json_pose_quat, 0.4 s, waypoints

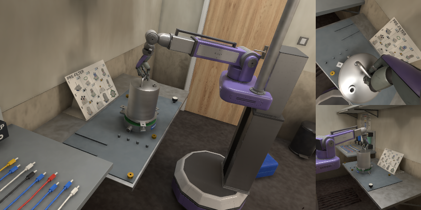R 590 239 1043, -50 -4 -87, 86 7 -50, 0, tips 17 46 120, 18 63 123, 4 59 122, -12 59 119, -28 57 108. Base. Camera 324 1434 1555, 13 -86 -49, -97 -22 14
{"arm": {"position": [0.590, 0.239, 1.043], "rotation": [0.174, -0.654, -0.712, 0.189], "gripper": 0.000, "thumb": [0.017, 0.046, 0.120], "index": [0.018, 0.063, 0.123], "middle": [0.004, 0.059, 0.122], "ring": [-0.012, 0.059, 0.119], "little": [-0.028, 0.057, 0.108]}, "base": [0.000, 0.000, 0.000]}

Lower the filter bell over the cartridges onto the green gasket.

{"arm": {"position": [0.592, 0.240, 1.037], "rotation": [0.172, -0.654, -0.712, 0.188], "thumb": [0.021, 0.077, 0.099], "index": [0.020, 0.040, 0.115], "middle": [0.005, 0.050, 0.118], "ring": [-0.012, 0.054, 0.117], "little": [-0.028, 0.057, 0.107]}}
